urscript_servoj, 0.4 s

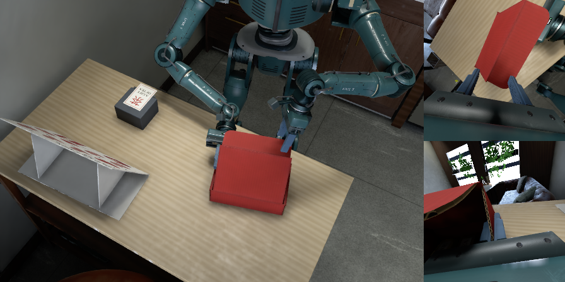R joints 41 27 -83 90 -47 -63 104, 577 -86 117, 100 5 -7, 5 -100 2, 3. L joints 74 34 -68 101 68 -88 -14, 521 100 247, 31 -17 -94, -93 -25 -26, 64. Torso joints 460. Base. Camera 1303 65 1314, -56 -13 -82, -25 97 1
servoj([0.7201, 0.4672, -1.4471, 1.5632, -0.8246, -1.1065, 1.8133]) # right
rq_move(249) # right
servoj([1.2934, 0.5926, -1.1912, 1.7693, 1.1806, -1.5304, -0.2520]) # left
rq_move(108) # left
set_torso([0.460])
set_base([0.000, 0.000, 0.0000])

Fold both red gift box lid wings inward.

servoj([0.7197, 0.4642, -1.4472, 1.5597, -0.8250, -1.1102, 1.8117]) # right
rq_move(245) # right
servoj([1.3969, 0.2016, -1.2759, 1.3546, 1.2255, -1.6570, -0.4080]) # left
